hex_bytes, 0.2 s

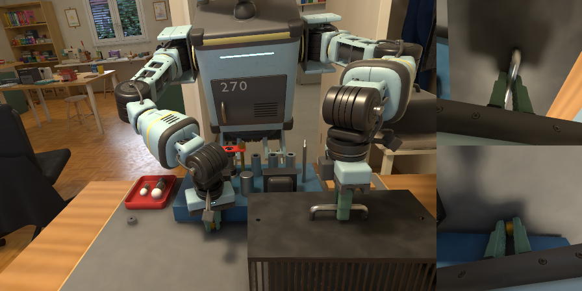R -60 480 573, -5 98 20, -98 0 -22, 14. L 208 361 445, 1 100 -1, -10 -1 -100, 11. Base. Camera 691, -4 41 91, 100 9 0

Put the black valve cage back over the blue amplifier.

82989A7588018347FFFF6800800800800800800FFF800800800
